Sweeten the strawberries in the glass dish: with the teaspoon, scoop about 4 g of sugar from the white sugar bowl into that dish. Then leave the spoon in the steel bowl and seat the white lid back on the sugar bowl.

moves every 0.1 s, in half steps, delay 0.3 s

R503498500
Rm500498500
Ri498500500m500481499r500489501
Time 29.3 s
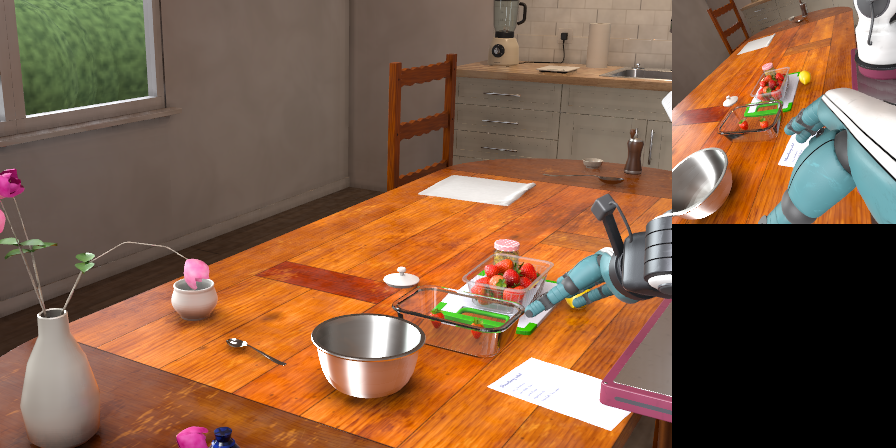C517 R570600502434562543556502582096t515488623i521606624m504606625r487607622e682589467

Ri496500500m500456485r500458494
Ri495500500m502446462r502437467
Rm502461457r503451448
Ri498500500m502484471r502480459
Rr501497481
Rm500499494r500499494
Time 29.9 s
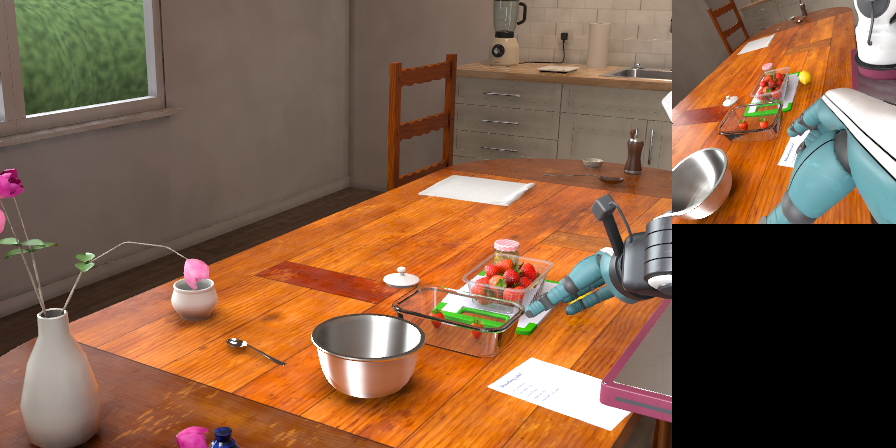C517 R570600502435562543556502582075t515488623i516605624m505551598r489548601e682589467

Rt500501500i500499500m500500495r500501495
R498468510495498497500t500512501i500489501
R490424525485496489500t500515501i500487501r500501498
R485394537481494485500t500513498i500485494
R483386541478494484500t500511492i500486486
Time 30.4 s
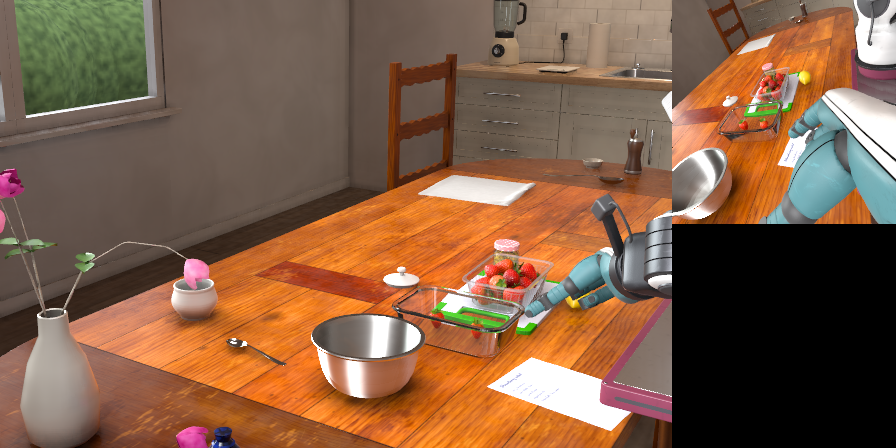C517 R570600502435562543556502583069t515489623i515604624m506543575r490540567e682589467

R482388543478494484500t501512484i501488484
R480392544478494484500t501510486i501490490
R477406544477494486500t501511491i501492496
R474416549474494486500t500504497i500497499
R471432555474494486500t500503499i500497500e454384556
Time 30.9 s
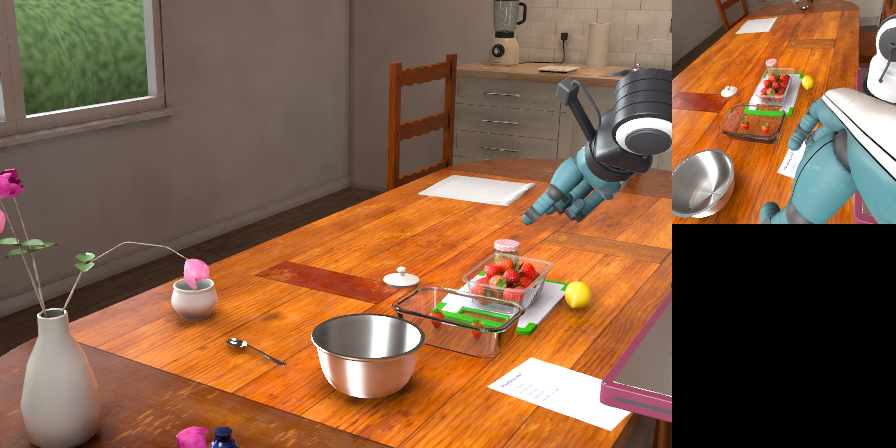C517 R565574511443578527553510584033t516513612i516578610m506543574r490540566e675560470

R466446562473496487500t499501499i500498499e455378574
R460462567470496489500t500507498i501493498m500500498r500500498e450392576
R457476572468496491500t500501499i500497499m501500500r500500499e440410574
R454492575465496491500t501506498i501494498m500500498r500500498
R451504578465498491500t500499501i499503501m500500501r500500501
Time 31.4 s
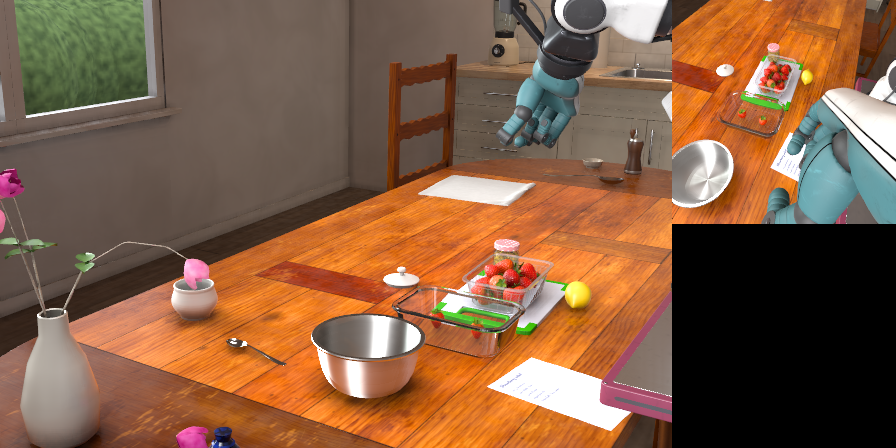C517 R557556524454589504551523583022t516520607i517571607m506543574r490540566e663529484

R445514583464500492500t500499501
R445522580468500494500
R444530579473498494500e422452593
R441536573479498494500e422464590
R440540566486500496500e425476584
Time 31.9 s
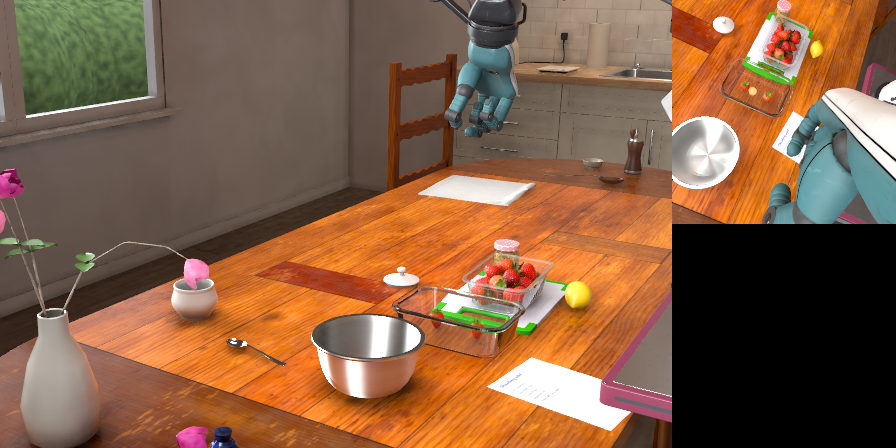C517 R543557543462589475553543573019t516523606i517570607m506543574r490540566e644509504

R439548558493502495500e426490570
R438554554500502497500e425504557
R437560550506500498500e428514545
R435566544513500499500e429526528
R435570538520502501500e431536512
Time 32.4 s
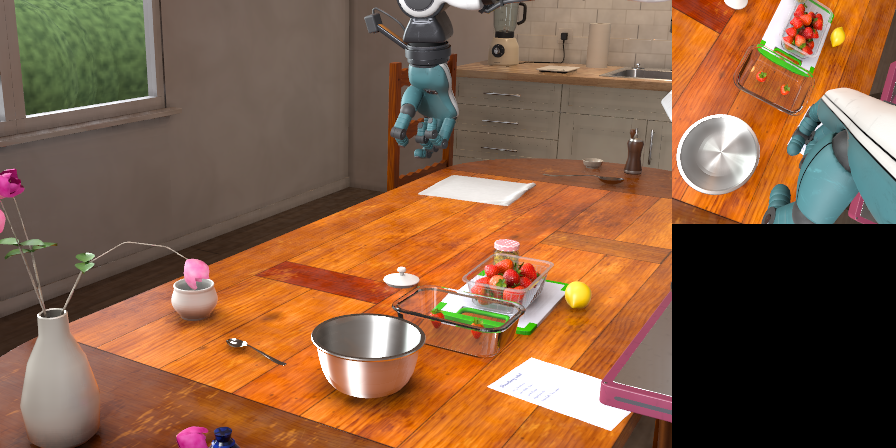C517 R527568560468587463556549567019t516523606i517571607m506543574r490540566e622502525

R434578534525502502500e429546504
R434580531528502502500e429554498
R431584531530502501500e426560501
R433582530530502501500e429562504
R433582530531502502500e428570502
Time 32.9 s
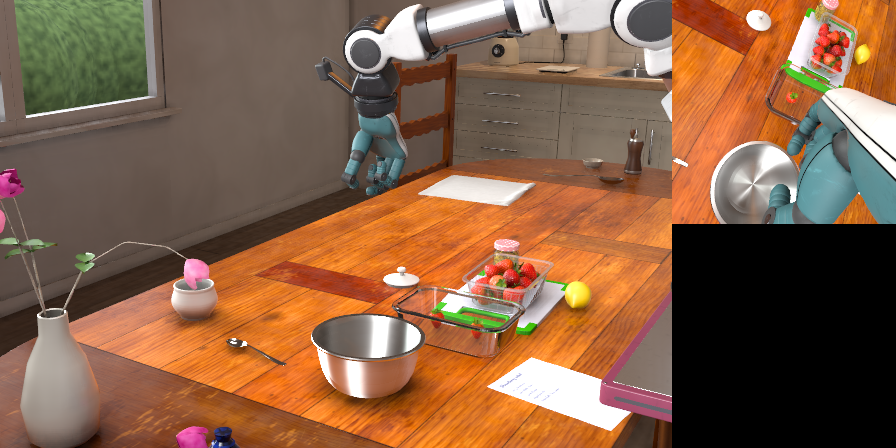C517 R509588572468592477556538573019t516523606i517571607m506543574r490540566e603509532

R433582530531502502500
R430584529530502503500
R430586529530502503500
R433586530528502502500
R439584524525502502500
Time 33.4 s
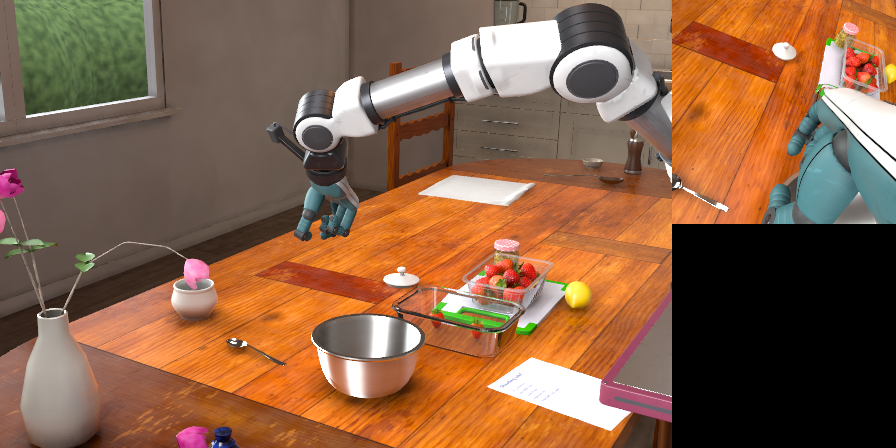C517 R491610581468595502558518580019t516523606i517571607m506543574r490540566e584527532

R444590518520500501500
R453594510513500502500
R457598503507500502500
R460604497
R473574497
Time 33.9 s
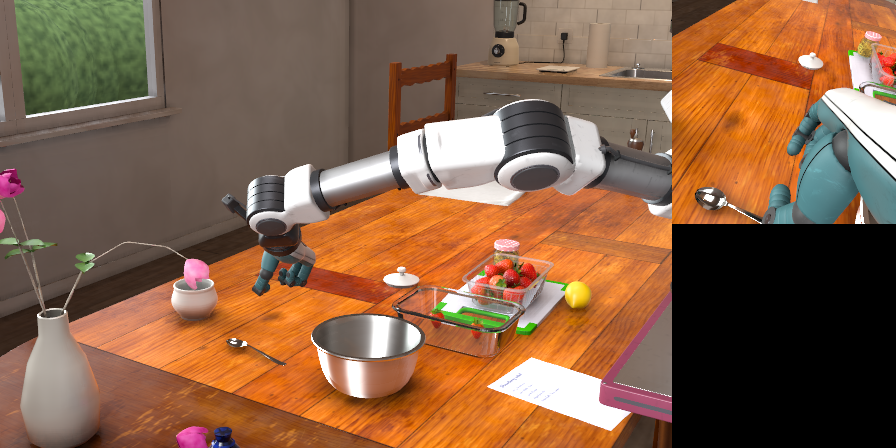C517 R474634588467592522559501581019t516523606i517571607m506543574r490540566e567558532

R490536498
hold
hold
hold
hold
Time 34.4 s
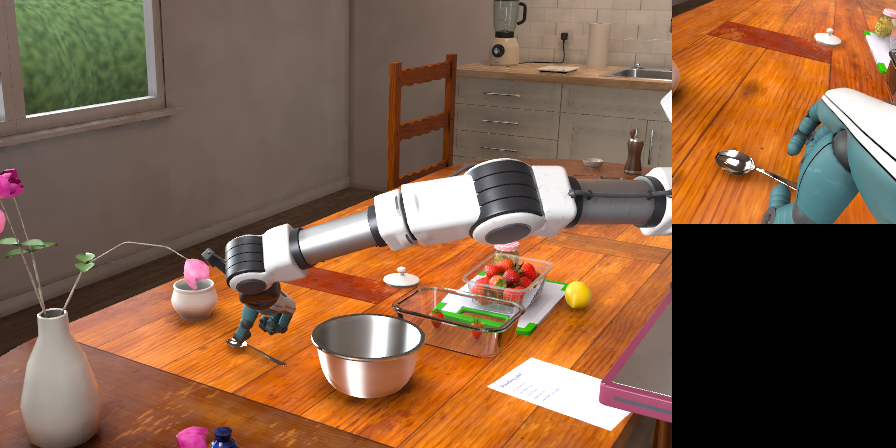C517 R467652587467591524559500581019t516523606i517571607m506543574r490540566e560579538

hold
R503492500
hold
hold
R503496500
hold
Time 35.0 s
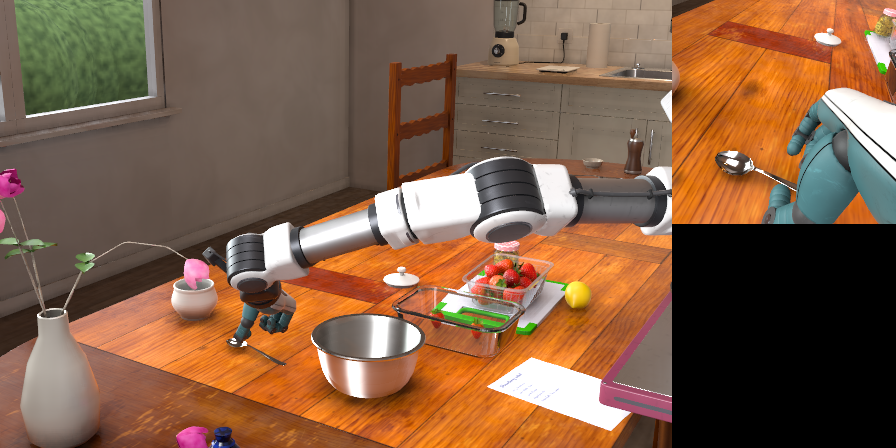C517 R467652587467591524559500581019t516523606i517571607m506543574r490540566e560578538

R503498500
R506520498495502494500
R510544496491502487500
R511550498491502487500
R507540496492502491500
R506530498
R504522499
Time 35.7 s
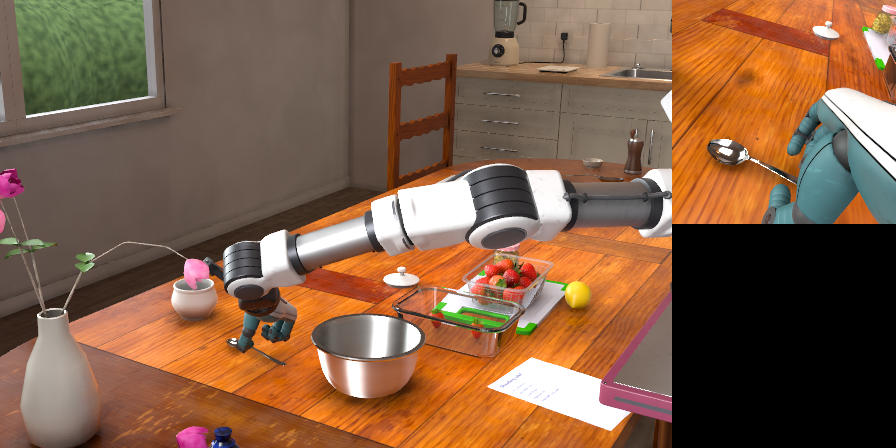C517 R468658587473594521560500580019t516523606i517571607m506543574r490540566e559581541

R502510499
hold
hold
Rt501504500i501496500
hold
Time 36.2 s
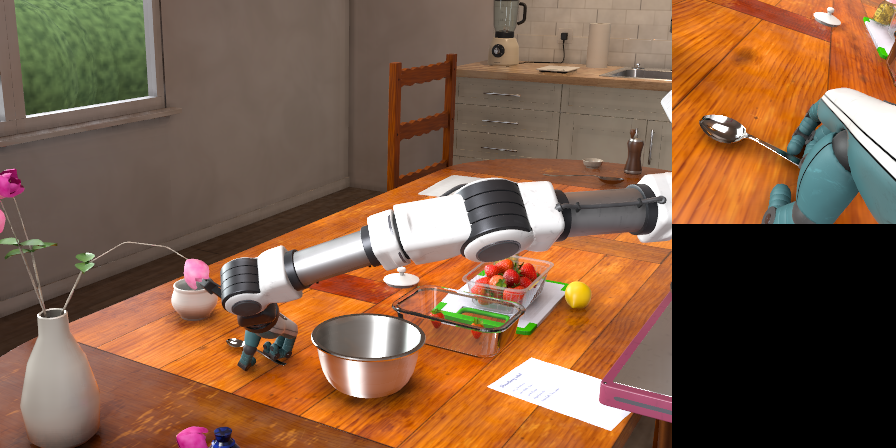C517 R469664586475595519560500580019t516523606i517571607m506543574r490540566e558588544

Ri501495500
R504498502t500503501i500495501
hold
Rt500502500i500495500
Rt500503500i501495500
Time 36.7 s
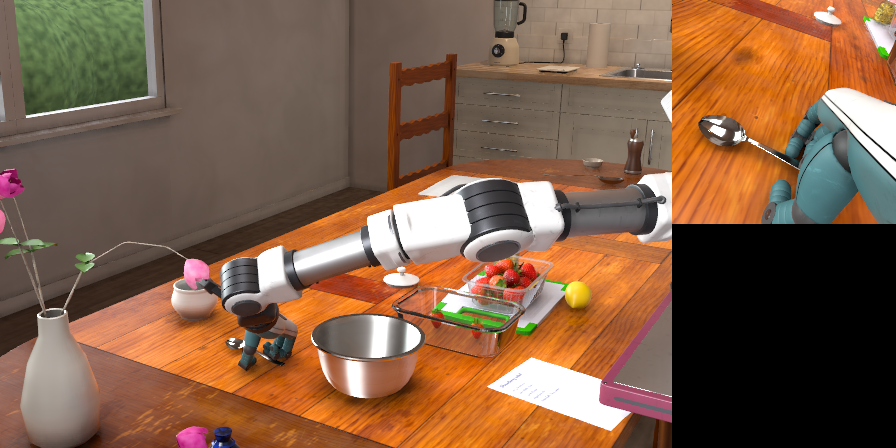C517 R469665586475595518560500580013t517526606i518566607m506543574r490540566e557588545

Rt500503500i501495500
Rt500504500i501495500
Rt500504500i500495500
Rt500504500i500495500
Rt500504500i500495500
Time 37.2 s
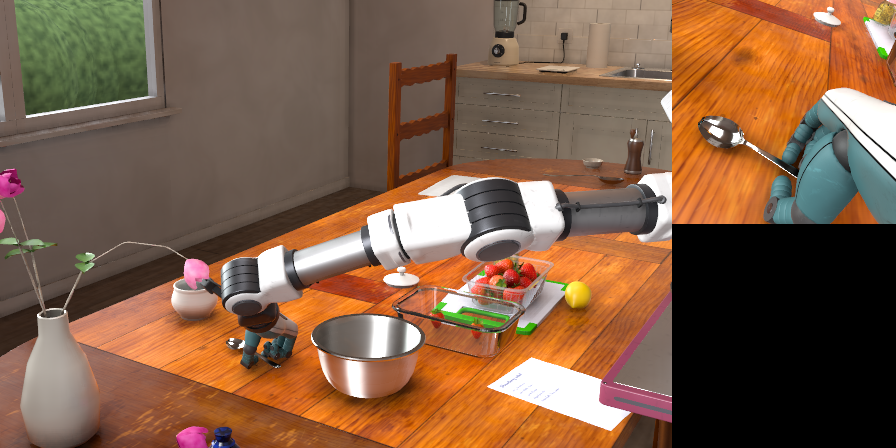C517 R469664586475595518560500580006t518530606i519559608m506543574r490540566e558587544

Rt500504500
Rt500501499i500498499
Rt500505497i501494496m500500498r500500498
Rt501509494i502490493m500500497r500500497
Rt501510495m500500497r500500497
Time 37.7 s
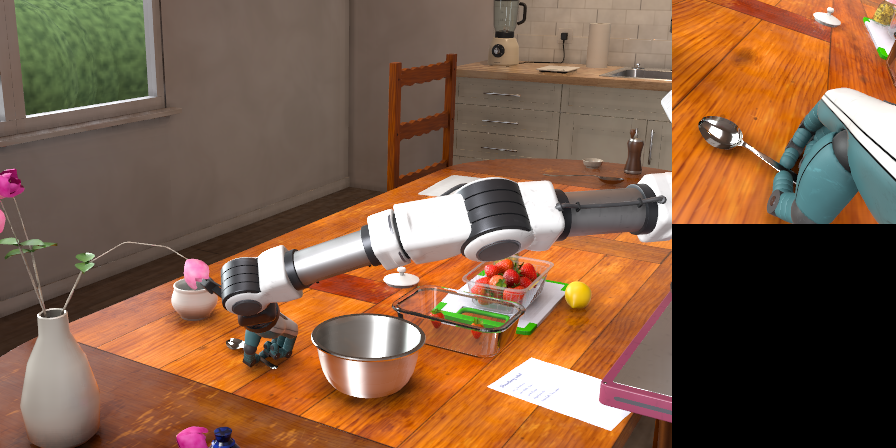C517 R469664586475595519560500580000t518535607i519554609m506543574r490540566e558587544

Rt501508497i501493497m500500497r500500497
Rt501503500i499498501m500500497r500500497
R503490500m500500497r500500497
R501482502t501504498i500497499m500500497r500501497
R505468506t501504498m500500497r500501497
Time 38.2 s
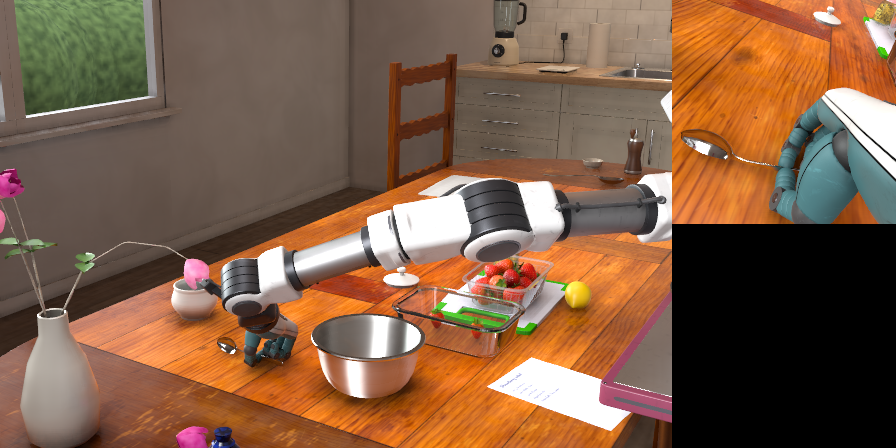C517 R469665586475595519560500580000t517537605i520550606m506543570r490540562e557588544

R512456514t501506498i501495498m500500497
R517448520m500500497r500501498
R517446522m500501498
R512460516
hold
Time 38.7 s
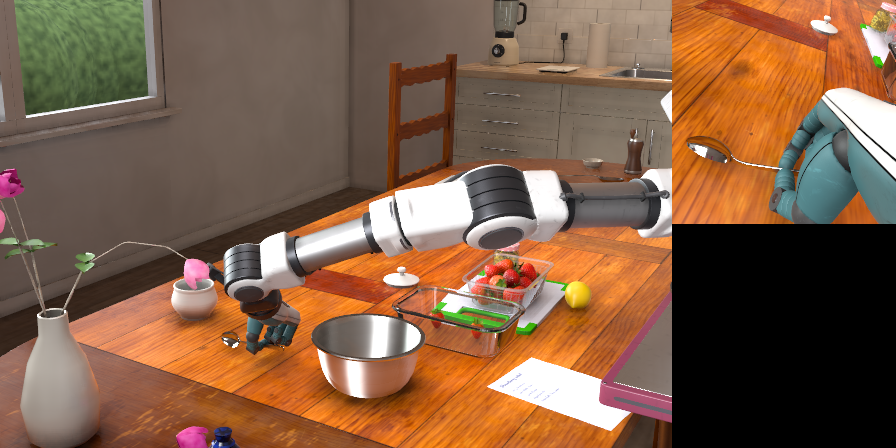C517 R470658588475595518560500580000t517537606i519550608m507544565r490541557e558582543

hold
R503496500
hold
R503492500
R502458499
R500418500
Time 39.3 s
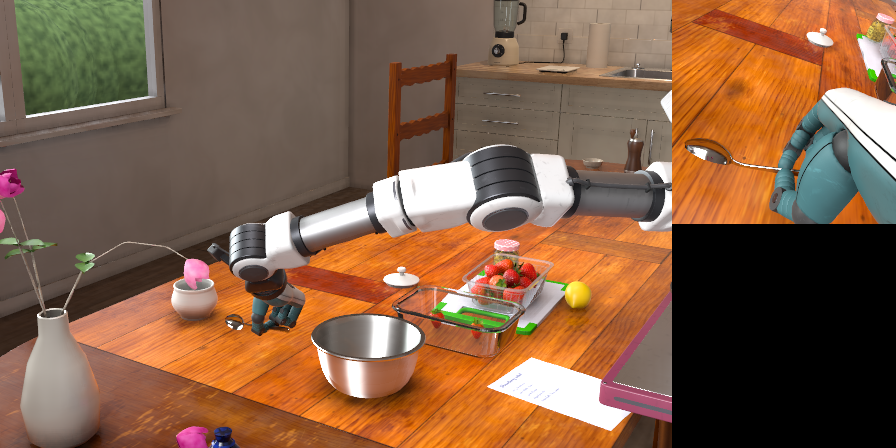C517 R472652591475595518560500580000t517537606i520550608m507544563r490542556e559575541

R500408503498502507500
R498428507495504515500
R492452509491504524500
R489474515488504529500
R488484516486506533500
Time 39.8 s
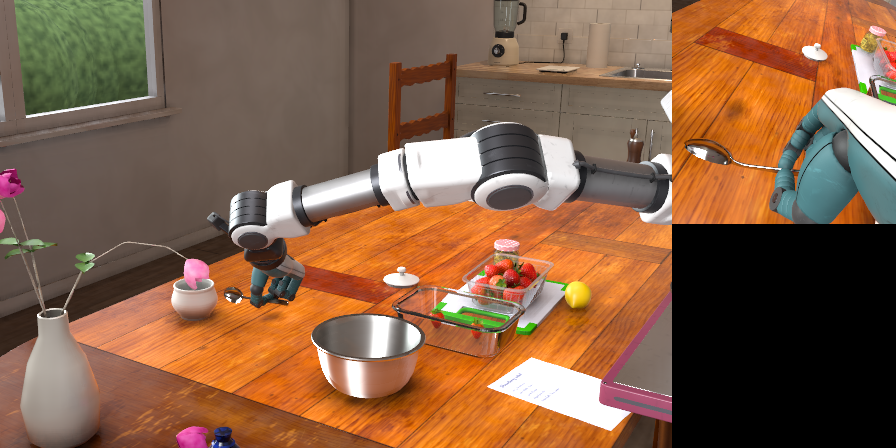C517 R471638591473594518561503579000t517537606i520550608m507544563r490542556e561567541

R488486516488506535500t503506497i501495497r500501499
R488488516488506535500t503508496i501494496
R488488516486506533500t503509495i501493495
R486488515485506534500t502510495i501492495
R486490515486506536500t502511494i502491494
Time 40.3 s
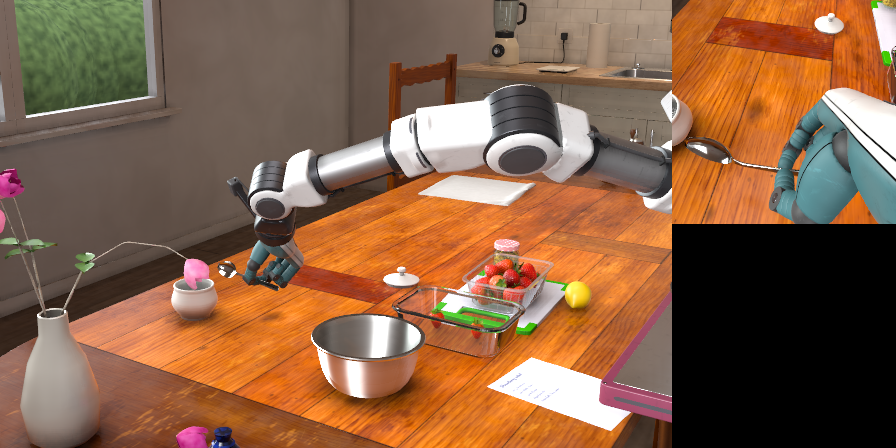C517 R467632595448585510560528575000t518537606i520550608m507544563r490543556e565554540

R488490516486508536500t502512493i502490493
R486488515485506534500
R486490515485506534500m500501499
R486490515485506532500t502511494
R485492513484508530500t502510495i502491495
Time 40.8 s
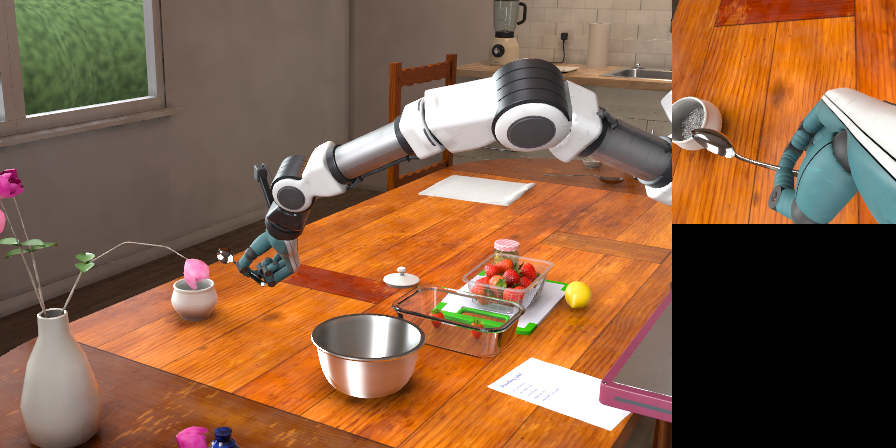C517 R461630599425566503552555565000t518538606i519550607m507544563r490543555e568545542

R485490516483508529500t502509495i502492495
R483490515481508527500t502506497i501495497
R483488517479508524500
R482488516477506523500t501505498i501496498
R482490516476506521500t501506497i501495497
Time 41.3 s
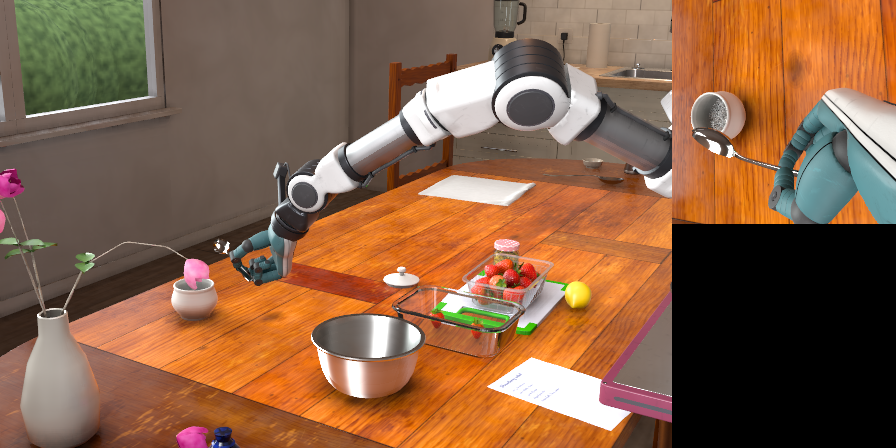C517 R456628602410544501537576552000t518538606i519550608m507545562r490543555e569539549

R483488515476508518500t501508496i501493496
R483490515475508517500t501509495i501492495
R481488514472506517500t501508496
R480488517469506514500t501506497i499494496
R479486516470506511500t502507496i499493495
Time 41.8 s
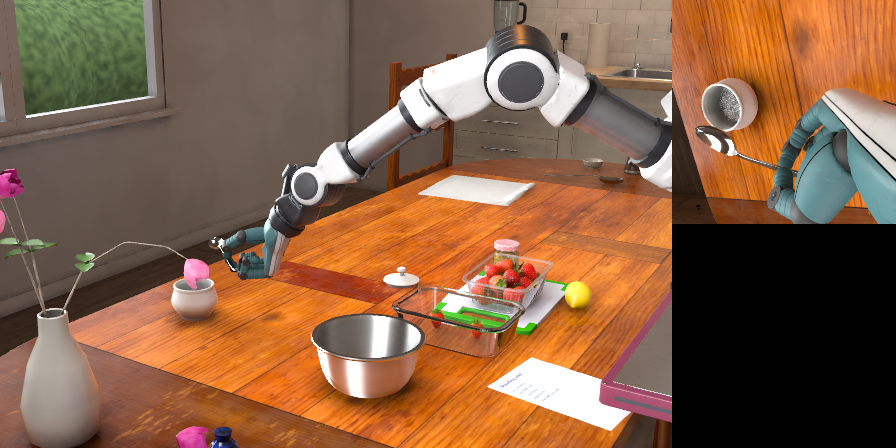C517 R451625606404526501525591532000t519538606i521550608m507545562r490543555e569535565

R481488514468506509500t502508495i500492494
R481488514467504508500t502510495i501491494
R480488517466504506500t502511494
R479488516464504505500t502510495i502492495
R481488514463504503500t502511494i502491494
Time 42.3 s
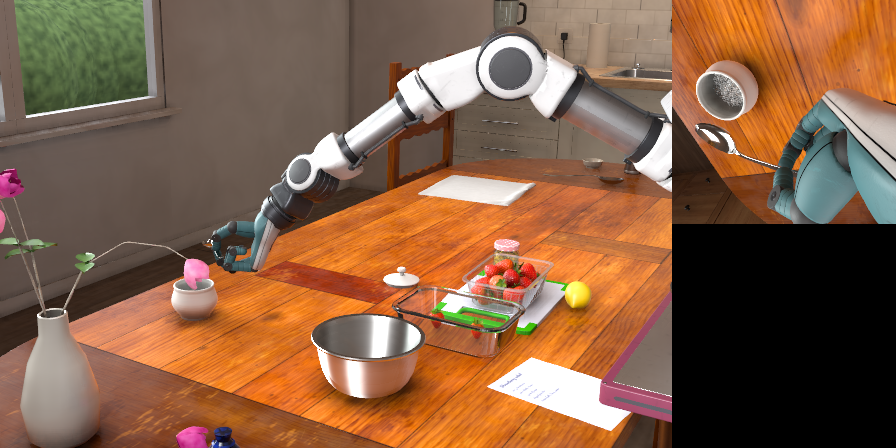C517 R445622610401516501516599504000t519538606i519550607m507545562r490543555e570535585

R481486514463504503500i502490494
R479488516463504503500t501510495i502491495
R479488516464502505500t501511494i502490494
R479488516461502505500t501510494i502491494
R479488516461504505500t501511494
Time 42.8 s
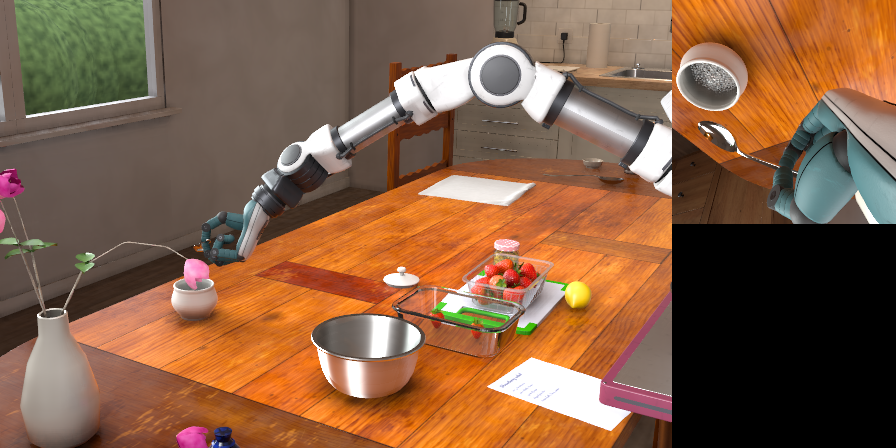C517 R439620615401514501513595471000t519538606i519550608m507545562r490543555e570541599

R481492514464504505500t502511494i502490493
R486520518467504505500t501508496i501493496
R493548519471502504500i502492495
R498546513483500502500t502510495i501491494
R501516504493498501500t502509495i500491494
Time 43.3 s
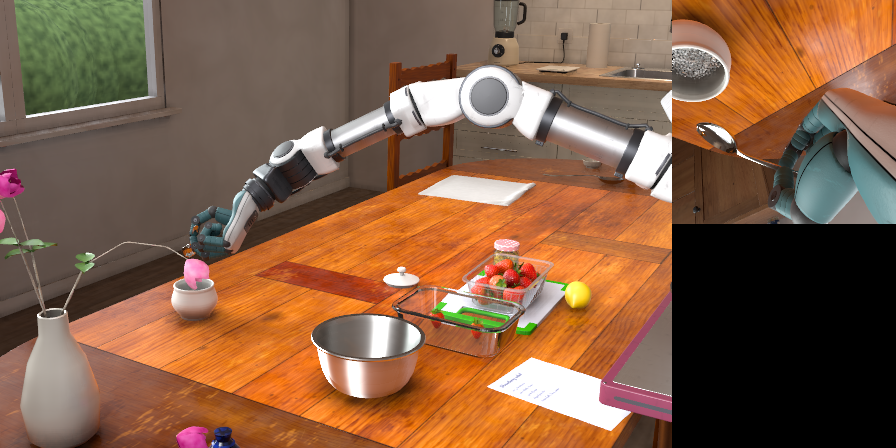C517 R433618619401511501509580441000t519538606i520550608m507545562r490543555e568552609

Rt502508496i502493496
Rt501505498i501496498
R502496496
hold
R504506499494498502500i501495497
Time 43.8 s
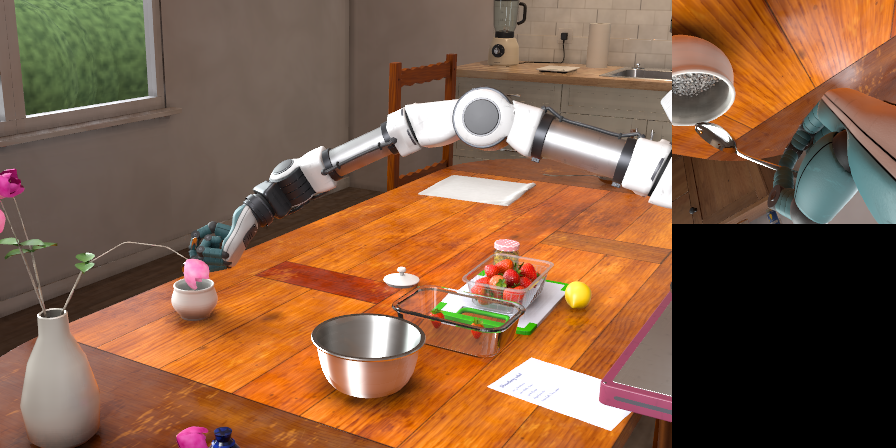C517 R433625621401511499508573432000t519538606i519550608m507545562r490543555e567562614

R511526504481494503500
R515542508471490504500t501506497i501494496
R516546510470488505500
R512542508474492504500t501505497i500495496
R509534508484496503500i499495496
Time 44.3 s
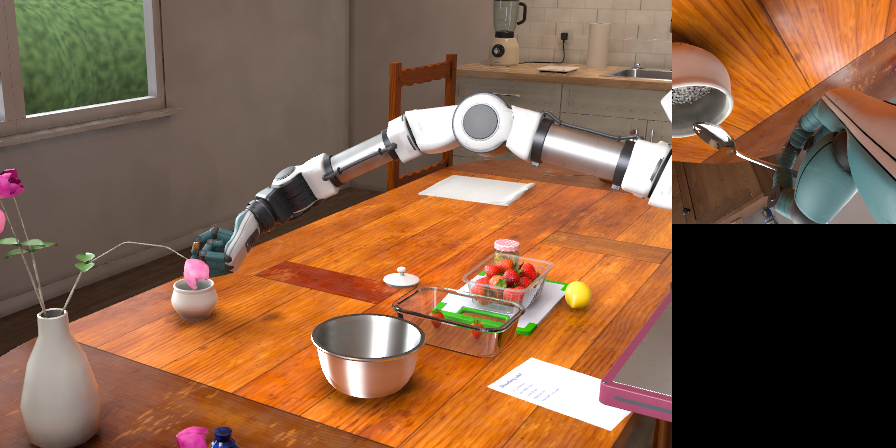C517 R434629622401509496509567426000t519538606i520551608m507545562r490543555e567565617

R504528505498498501500
R501524502511500501500i499495497
R500518497524500500500
R502516499533500501500
R503514503535500501500
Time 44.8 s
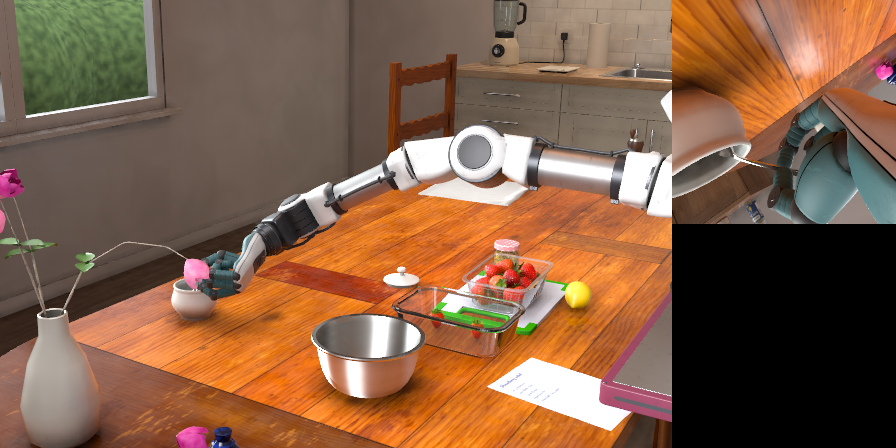C517 R436639623401506490512557418000t519538606i521550607m507545562r490543555e567580622

R502512506537500500500
R501512507537500500500i501496498
R500504503538500501500t501507497i501495497
R497502497540502500500t501506498i501495498
R498500494537502500500t501506497i501495497
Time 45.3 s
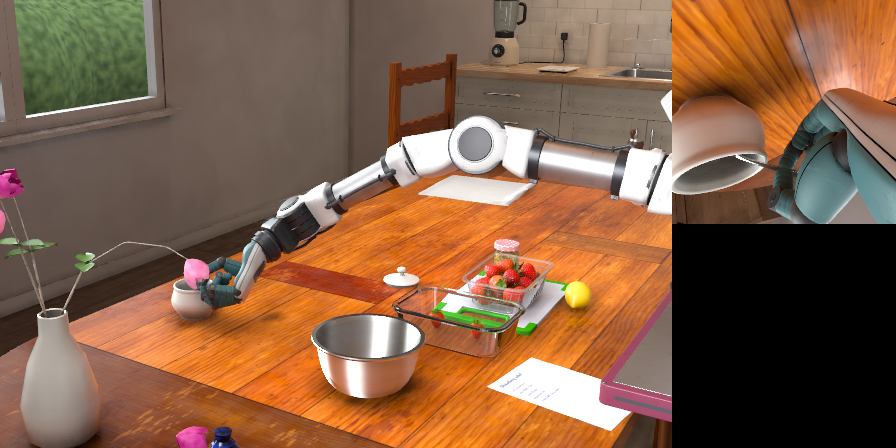C517 R436644625401508492511578439000t519537606i519550607m507545562r490543555e566575619

R498502491537500500500t501507496i501493496
R501500492537500500500i501494496
R501498486538502501500t501505497
R504502486537502500500t501505498i500495497
R504502486537502500500
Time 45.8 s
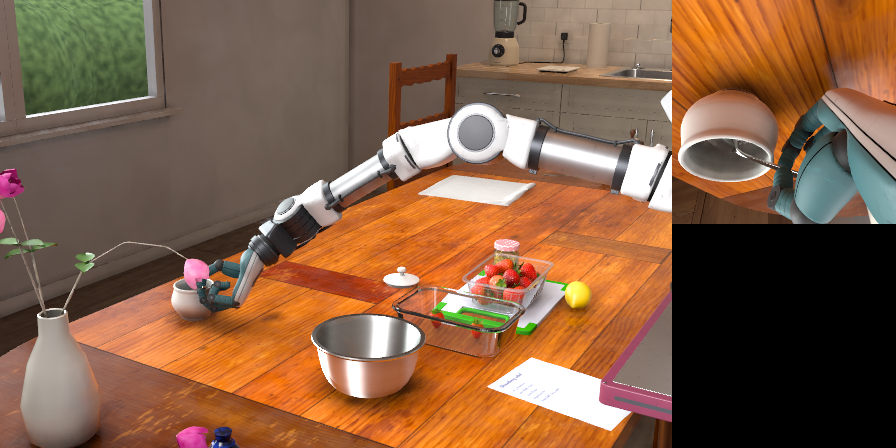C517 R435646624401509494510594469000t519538606i520550608m507545562r490543555e565568613

R504504486537500500500
R504504489538500501500
R504504489538502501500t501506497
R505502490538502501500t501505497
R503494492537502500500t501506496i500494496
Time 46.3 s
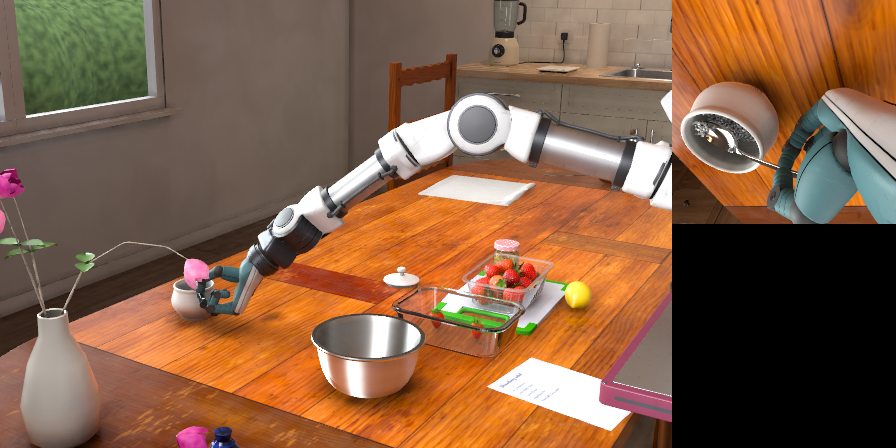C517 R435647621400510498510600502000t519538606i520550608m507545562r490543555e563563604

R502488496531500499500t501506497
Rt501507497
Rt500506497i501495497
R504498499500502500500t500505498i501496498
hold
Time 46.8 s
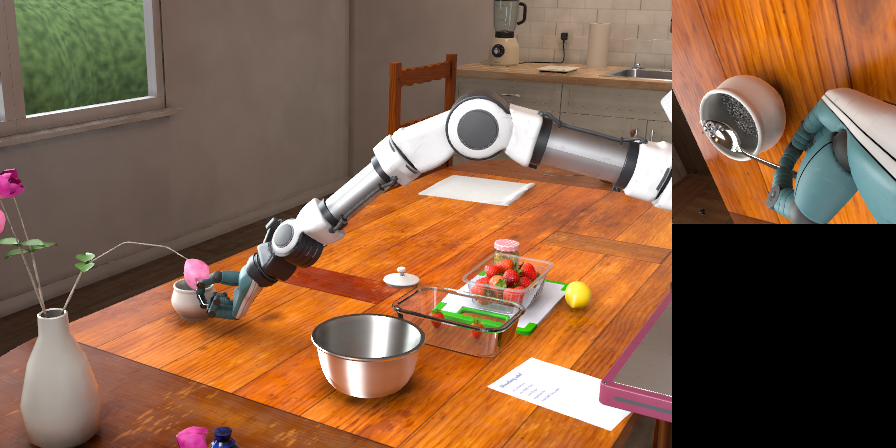C517 R436647620400509501509594532000t519538606i519550608m507545562r490543555e560561592

R502496499i501495497
hold
hold
hold
hold
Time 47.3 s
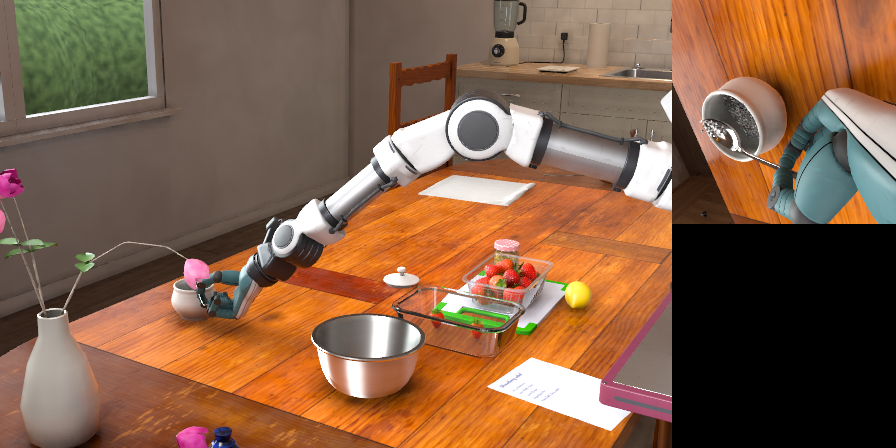C517 R436647620400509502509594532000t519538606i519551608m507545562r490543555e560561591

hold
hold
hold
hold
hold
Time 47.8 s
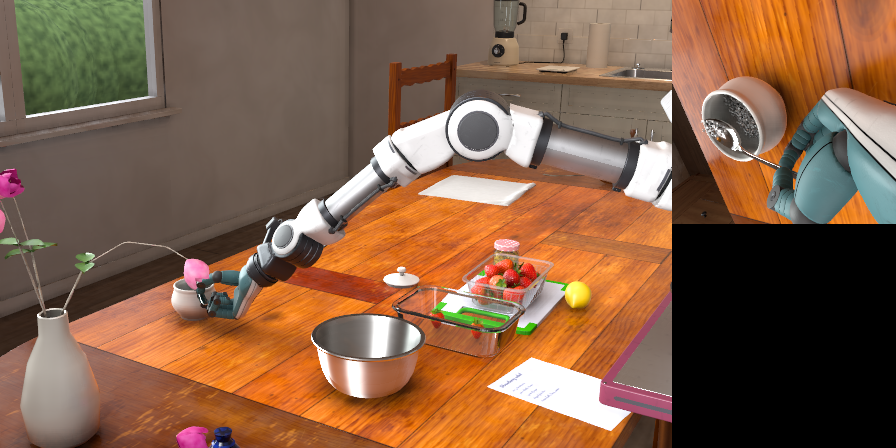C517 R436647620400509502509594532000t519537606i519551608m507545562r490543555e560561590

hold
hold
hold
hold
hold
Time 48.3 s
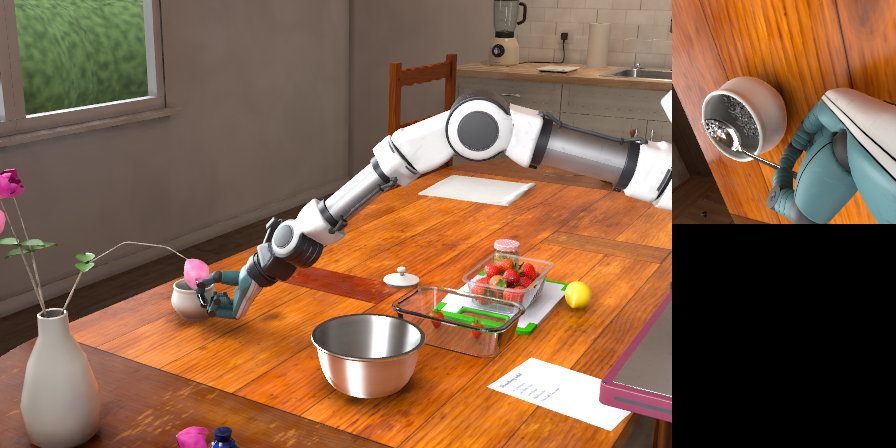C517 R436647620400509502509594532000t519537606i519551608m507545562r490543555e560561590

hold
hold
hold
hold
hold
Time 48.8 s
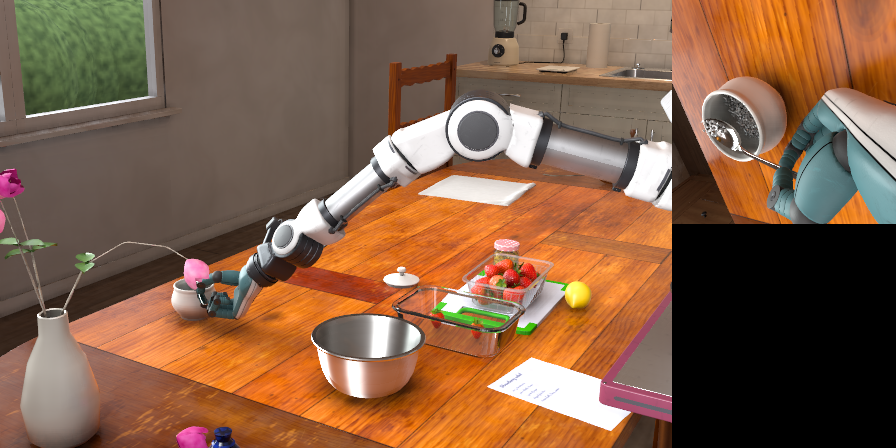C517 R436647620400509502509594532000t519537606i519551608m507545562r490543555e560561590

hold
hold
hold
hold
hold
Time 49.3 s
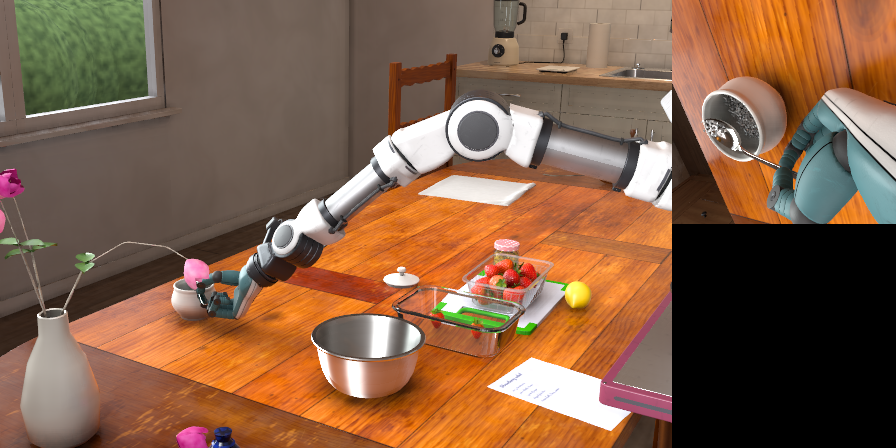C517 R436647620400509502509594532000t519537606i519551608m507545562r490543555e560561590

hold
hold
hold
hold
hold
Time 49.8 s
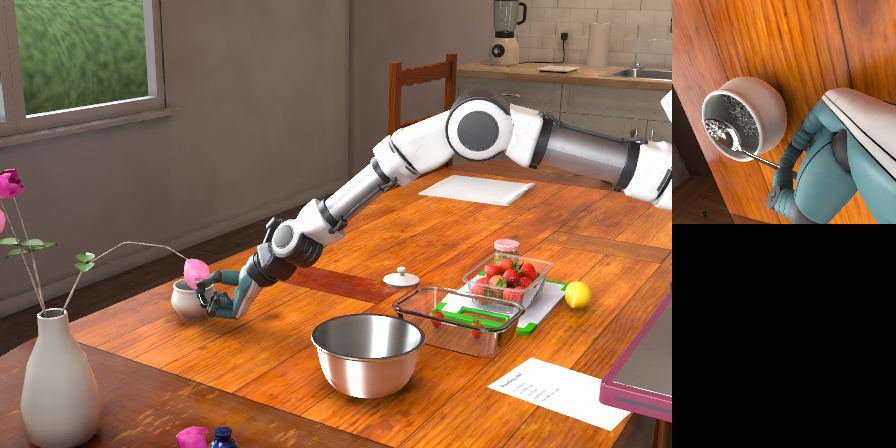C517 R436647620400509502509594532000t519537606i519551608m507545562r490543555e560561590

hold
hold
hold
hold
hold
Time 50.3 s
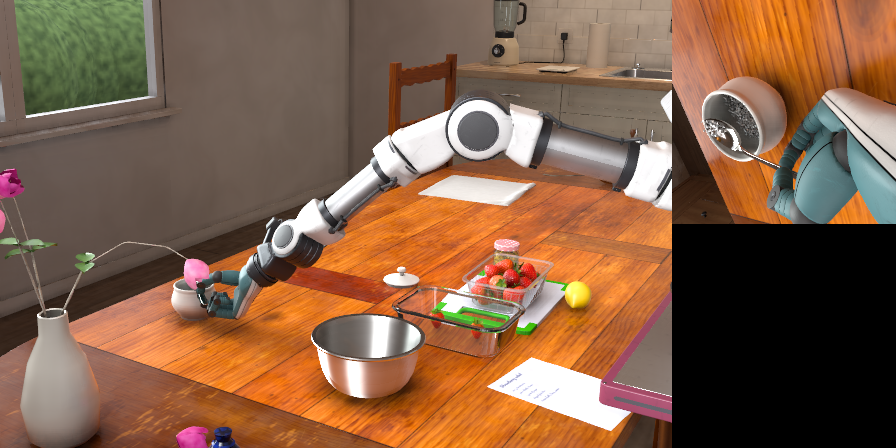C517 R436647620400509502509594532000t519537606i519551608m507545562r490543555e560561590

hold
hold
hold
hold
hold
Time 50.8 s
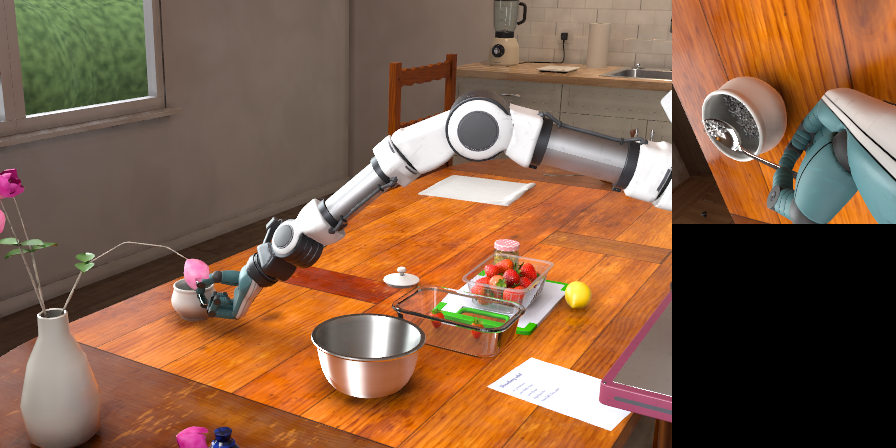C517 R436647620400509502509594532000t519537606i519551608m507545562r490543555e560561590

hold
hold
hold
hold
Rt499505498
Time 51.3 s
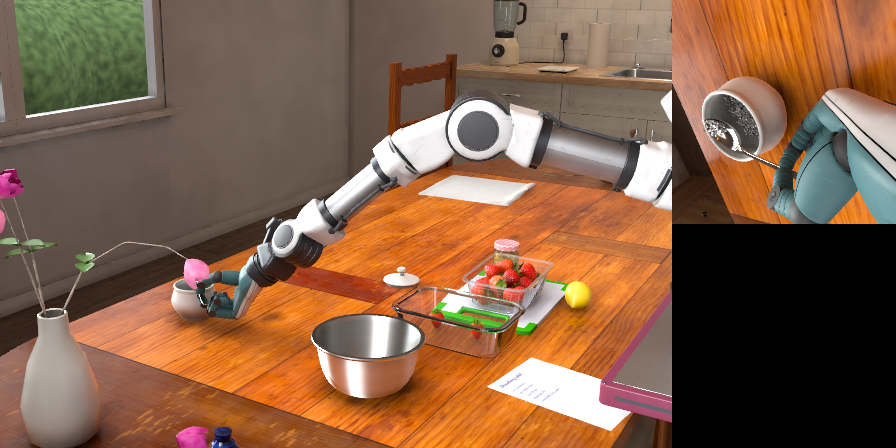C517 R436647620400509502509594532000t519537606i519551608m507545562r490543555e560561590

hold
hold
hold
hold
hold
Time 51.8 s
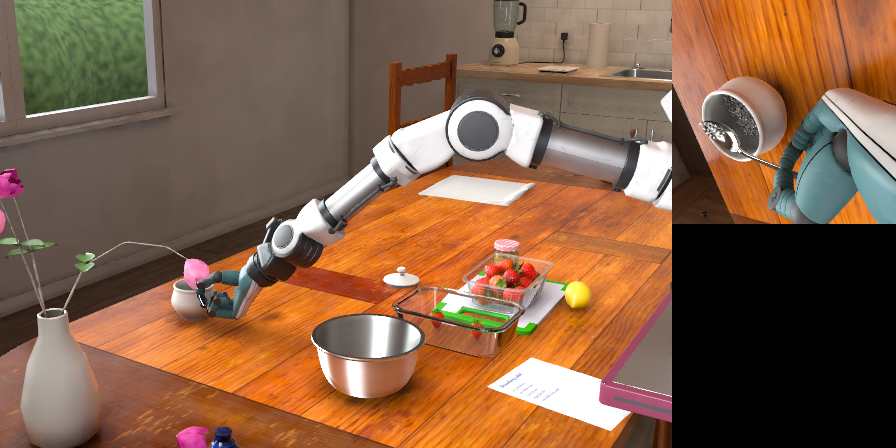C517 R436647620400509502509594532000t518537606i519551608m507545562r490543555e560561590

hold
R499492496486506502500
R498486491473512502500
R496482493466514503500
R495482491464514502500t500505497i501494496
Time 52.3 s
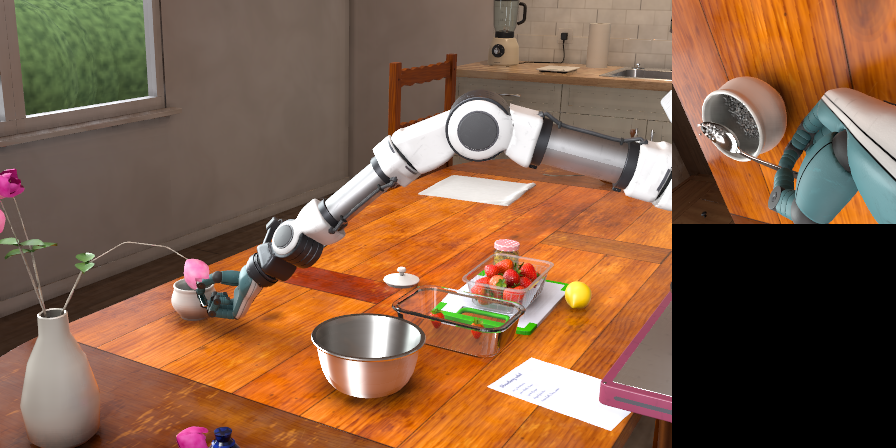C517 R436647620400509502509595531000t518537606i519551608m507545562r490543555e560561590

R493482495466514501500i501495497
R492480494466514501500i501494496
R493482498466516501500t501507497i502493496
R493482498466516501500t501508496i502492495
R490482498467514499500t501509495i502491494
